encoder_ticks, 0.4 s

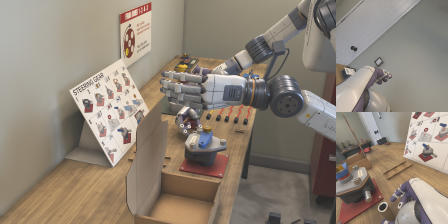R joints 41 24 -71 41 136 -63 -50, 488 -90 43, -58 58 -57, 70 71 0, 25, tips 15 20 125, 15 75 126, 6 44 74, -10 41 66, -21 39 60. L joints -33 18 49 135 54 -24 75, 400 467 458, 91 -40 3, -40 -91 -9, 96, tips 15 12 123, 21 -106 124, 4 -106 125, -13 -107 122, -28 -104 102. Torso joints 928. Base. Camera 199 1282 725, 25 -88 -39, -96 -29 2
2515,2321,1243,2511,3593,1329,1480,25,15,20,125,15,75,126,6,44,74,-10,41,66,-21,39,60,1677,2256,2610,3589,2666,1776,2903,96,15,12,123,21,-106,124,4,-106,125,-13,-107,122,-28,-104,102,928,0,0,2048

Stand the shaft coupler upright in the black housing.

2499,2311,1247,2509,3588,1343,1469,25,15,19,125,15,75,126,6,44,74,-10,41,66,-21,39,60,1677,2256,2609,3590,2666,1776,2903,96,15,12,123,21,-106,124,4,-106,125,-13,-107,122,-28,-104,102,928,0,0,2048
